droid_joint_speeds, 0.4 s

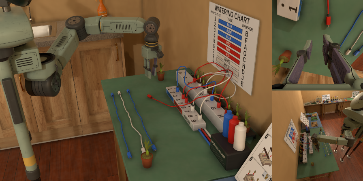R joints -54 112 90 93 72 93 45, 750 81 116, -1 10 -99, -99 -13 0, 24. Torso joints 602. Base. Camera 133 -1215 720, 34 83 -44, 91 -41 -6

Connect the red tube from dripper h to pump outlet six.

[-0.01, -0.11, 0.08, 0.23, 0.05, -0.18, -0.33, 0.82, 0.000, 0.000, 0.000, 0.000]
